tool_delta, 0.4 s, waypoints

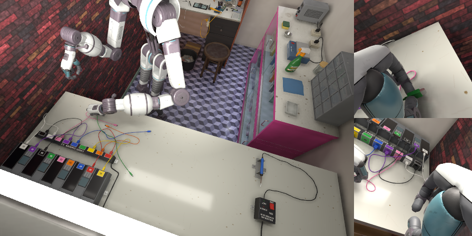R -630 903 832, 0 100 0, -46 0 -89, 2, tips 24 42 133, 27 75 135, 9 54 93. L -509 1089 644, -15 98 12, 98 16 -7, 0, tips 25 -46 133, 27 -69 135, 9 -56 79. Base. Camera 1102, 4 86 50, 100 -5 0

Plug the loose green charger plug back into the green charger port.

R500500500500500500499t500499500i500499499m499500500 L501504509511507523500t501493497i501507496m500500500 B500500500
